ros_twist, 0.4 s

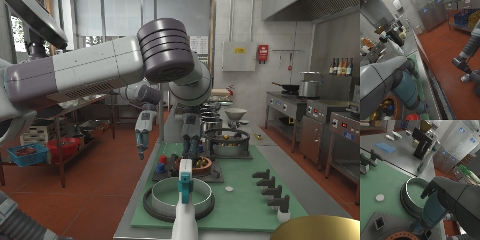R 653 20 118, 0 -1 -100, -32 -95 1, 58, tips 22 2 154, 21 107 155, 8 54 93. L 462 162 103, -2 -1 -100, 3 100 -1, 58, tips 22 -2 154, 22 -107 155, 8 -55 93. Camera 530 -848 466, 8 97 -22, 100 -9 1

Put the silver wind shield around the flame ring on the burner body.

right_twist: {linear: {x: -0.050, y: -0.264, z: -0.019}, angular: {x: 0.00, y: 0.00, z: 0.63}}
right_gripper: {position: 0.038}
right_thumb: {thumb_x: -0.001, thumb_y: 0.034, thumb_z: 0.000}
right_index: {index_x: 0.003, index_y: -0.034, index_z: 0.000}
right_middle: {middle_x: 0.000, middle_y: 0.000, middle_z: 0.000}
left_twist: {linear: {x: 0.157, y: -0.205, z: 0.000}, angular: {x: -0.01, y: -0.01, z: 0.24}}
left_gripper: {position: 0.039}
left_thumb: {thumb_x: 0.001, thumb_y: -0.033, thumb_z: 0.000}
left_index: {index_x: 0.001, index_y: 0.034, index_z: 0.000}
left_middle: {middle_x: 0.000, middle_y: 0.000, middle_z: 0.000}
